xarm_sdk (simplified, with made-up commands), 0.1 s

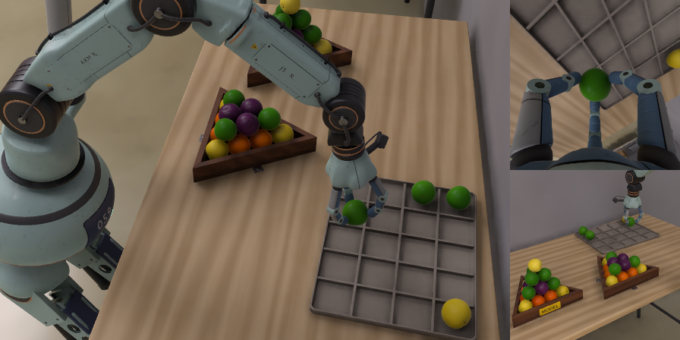R 592 26 125, 18 -3 -98, 43 -89 10, 47, tips 0 -32 146, 28 16 146, -27 16 146. Base. Camera 614 -895 1113, -17 69 -70, 97 24 0
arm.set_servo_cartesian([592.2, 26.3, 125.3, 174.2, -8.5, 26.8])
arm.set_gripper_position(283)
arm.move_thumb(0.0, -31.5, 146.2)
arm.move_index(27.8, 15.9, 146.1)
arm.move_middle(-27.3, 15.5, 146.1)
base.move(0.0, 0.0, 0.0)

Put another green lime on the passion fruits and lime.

arm.set_servo_cartesian([551.9, 64.0, 136.2, 175.0, -7.1, 28.2])
arm.set_gripper_position(195)
arm.move_thumb(0.0, -23.6, 143.8)
arm.move_index(17.0, 9.9, 142.6)
arm.move_middle(-16.7, 9.3, 142.4)
base.move(-0.2, 0.0, 0.0)
